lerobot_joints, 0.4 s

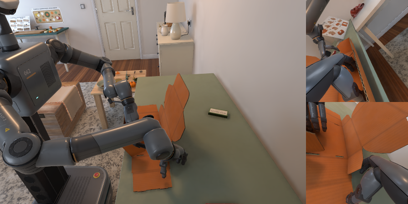R joints 50 47 -44 69 86 -63 -39, 679 -241 812, -4 -6 -100, 53 85 -7, 73, tips 17 2 124, 28 92 125, 6 92 125, -17 92 121. L joints 43 44 -64 114 47 -50 -5, 512 -16 800, 23 3 -97, -23 97 -2, 73, tips 17 -2 124, 28 -92 124, 6 -91 124, -17 -92 121. Torso joints 594. Base. Camera 674 -714 1406, -8 84 -53, 100 5 -6
{"right_j1.pos": 50.4, "right_j2.pos": 47.2, "right_j3.pos": -43.9, "right_j4.pos": 69.4, "right_j5.pos": 86.0, "right_j6.pos": -63.3, "right_j7.pos": -39.1, "right_grip.pos": 76, "right_thumb_x.pos": 16.6, "right_thumb_y.pos": 2.5, "right_thumb_z.pos": 123.9, "right_index_x.pos": 27.7, "right_index_y.pos": 91.6, "right_index_z.pos": 124.8, "right_middle_x.pos": 5.6, "right_middle_y.pos": 91.6, "right_middle_z.pos": 124.7, "right_ring_x.pos": -16.6, "right_ring_y.pos": 91.8, "right_ring_z.pos": 121.4, "left_j1.pos": 42.5, "left_j2.pos": 44.3, "left_j3.pos": -63.5, "left_j4.pos": 114.3, "left_j5.pos": 46.8, "left_j6.pos": -50.3, "left_j7.pos": -4.9, "left_grip.pos": 76, "left_thumb_x.pos": 16.9, "left_thumb_y.pos": -1.8, "left_thumb_z.pos": 123.6, "left_index_x.pos": 27.7, "left_index_y.pos": -91.5, "left_index_z.pos": 124.4, "left_middle_x.pos": 5.6, "left_middle_y.pos": -91.4, "left_middle_z.pos": 124.4, "left_ring_x.pos": -16.6, "left_ring_y.pos": -91.9, "left_ring_z.pos": 121.0, "t1.pos": 593.8, "forward.pos": 0.0, "left.pos": 0.0, "turn_left.pos": 0.0}

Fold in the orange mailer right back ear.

{"right_j1.pos": 46.7, "right_j2.pos": 50.4, "right_j3.pos": -41.3, "right_j4.pos": 76.2, "right_j5.pos": 94.3, "right_j6.pos": -73.5, "right_j7.pos": -58.9, "right_grip.pos": 75, "right_thumb_x.pos": 16.7, "right_thumb_y.pos": 2.8, "right_thumb_z.pos": 123.9, "right_index_x.pos": 27.5, "right_index_y.pos": 92.0, "right_index_z.pos": 124.8, "right_middle_x.pos": 5.6, "right_middle_y.pos": 91.1, "right_middle_z.pos": 124.7, "right_ring_x.pos": -16.6, "right_ring_y.pos": 91.7, "right_ring_z.pos": 121.4, "left_j1.pos": 43.0, "left_j2.pos": 43.7, "left_j3.pos": -64.4, "left_j4.pos": 113.3, "left_j5.pos": 47.0, "left_j6.pos": -51.3, "left_j7.pos": -5.2, "left_grip.pos": 77, "left_thumb_x.pos": 17.0, "left_thumb_y.pos": -2.6, "left_thumb_z.pos": 123.6, "left_index_x.pos": 27.6, "left_index_y.pos": -92.2, "left_index_z.pos": 124.7, "left_middle_x.pos": 5.6, "left_middle_y.pos": -91.6, "left_middle_z.pos": 124.4, "left_ring_x.pos": -16.6, "left_ring_y.pos": -92.2, "left_ring_z.pos": 121.0, "t1.pos": 593.3, "forward.pos": 0.0, "left.pos": 0.0, "turn_left.pos": 0.0}
